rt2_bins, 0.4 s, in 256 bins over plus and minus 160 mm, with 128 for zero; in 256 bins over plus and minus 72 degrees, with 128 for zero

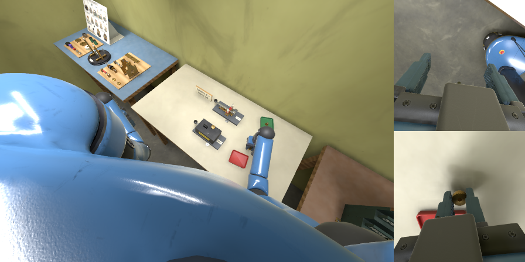R 468 -196 35, 0 0 -100, 10 -100 0, 24. L 300 596 123, 0 0 -100, 0 -100 0, 94. Base. Camera 87 23 855, 40 16 -90, 38 -93 0

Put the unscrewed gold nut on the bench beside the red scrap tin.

0 129 122 120 128 128 113 254 128 128 128 128 128 128 0 128 128 128
